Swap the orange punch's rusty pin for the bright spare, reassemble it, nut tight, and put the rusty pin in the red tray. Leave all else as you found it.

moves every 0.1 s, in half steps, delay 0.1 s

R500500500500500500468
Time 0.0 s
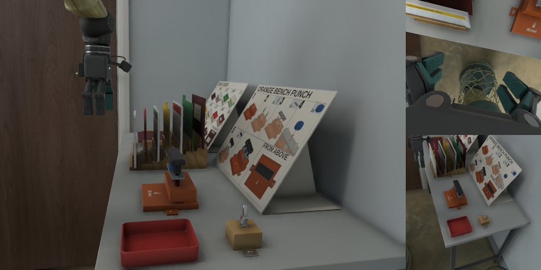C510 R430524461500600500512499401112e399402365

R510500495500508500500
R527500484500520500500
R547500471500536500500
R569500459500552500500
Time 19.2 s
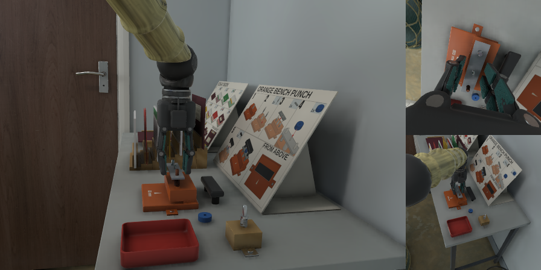C510 R484548425500600500598500521027e442442324

hold
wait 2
R500500500500500500490
hold
hold
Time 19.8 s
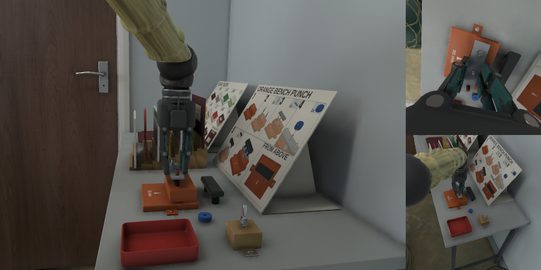C510 R484548425500600500598500521027e442442324

hold
hold
R500482500
R497464501e491488492
R487454499e485482486
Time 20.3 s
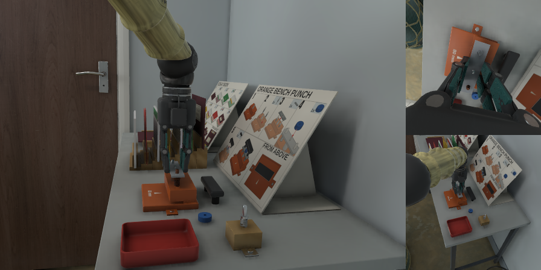C510 R484546425500600500598500521027e442441323

R473456494e481478485
R447470490e475474479
R423488484e473472476
R410504481e471472474
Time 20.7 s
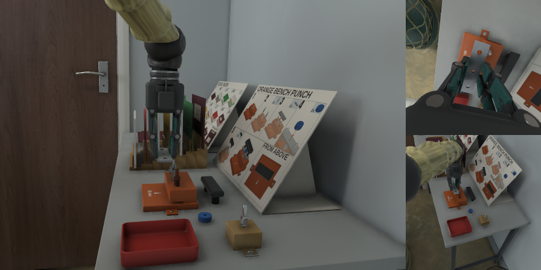C510 R475538423501600500598499521027e438436320

R410516481e478478479
R427542484e493494493
R450568489e509508508
R473586494e523522520
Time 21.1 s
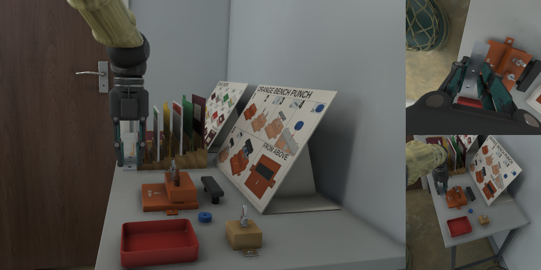C510 R457547419501600500598499521027e434432317

R491588496e529530526
R498570499e525526523
R500548500e518518516
R499524502e508510510
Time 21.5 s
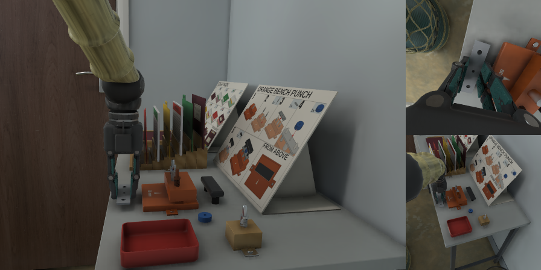C510 R456562419500600500598500521027e438437320

R498512499500500500516e504506505
Re502502501
R500500500
hold
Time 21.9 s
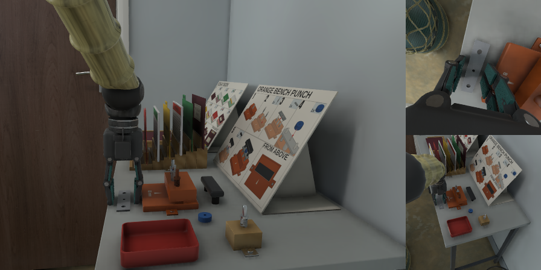C510 R456564419500600500598500521044e440438322

hold
hold
R500476500
R500450500
R500422500e473474476
